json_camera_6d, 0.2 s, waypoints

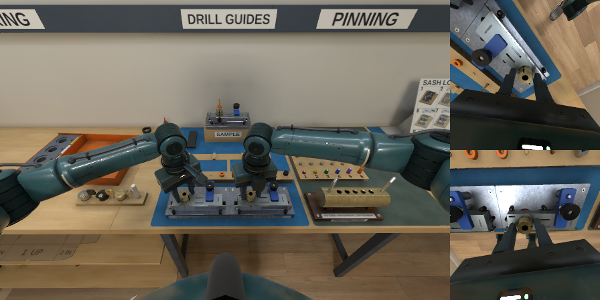R 78 133 561, 0 75 66, 98 -14 16, 37. L -122 132 560, 1 74 67, -79 41 -45, 37. Base. Head 0 41. Camera 548, 0 -75 -66
{"right": {"position": [0.078, 0.133, 0.561], "rotation": [-0.212, -0.646, 0.733, 0.977, -0.140, 0.159], "gripper": 0.037}, "left": {"position": [-0.122, 0.132, 0.560], "rotation": [0.615, 0.525, -0.589, -0.789, 0.414, -0.455], "gripper": 0.037}, "base": [0.000, 0.000, 0.000], "head": [0.001, 0.722]}

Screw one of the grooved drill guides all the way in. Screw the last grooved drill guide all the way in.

{"right": {"position": [0.077, 0.133, 0.560], "rotation": [-0.652, -0.501, 0.569, 0.758, -0.432, 0.489], "gripper": 0.037}, "left": {"position": [-0.121, 0.133, 0.560], "rotation": [0.917, 0.266, -0.296, -0.398, 0.613, -0.682], "gripper": 0.037}, "base": [0.000, 0.000, 0.000], "head": [-0.001, 0.719]}
